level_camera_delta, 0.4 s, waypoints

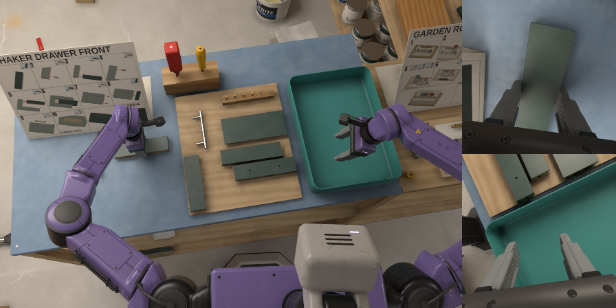R 316 1061 398, -37 93 4, 10 0 100, 60. L -299 1184 449, 0 100 0, 16 0 -99, 49. Base. Camera 2066, 0 94 34, 100 0 0

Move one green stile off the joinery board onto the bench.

R500500500 L500501499500500500511 B500500500
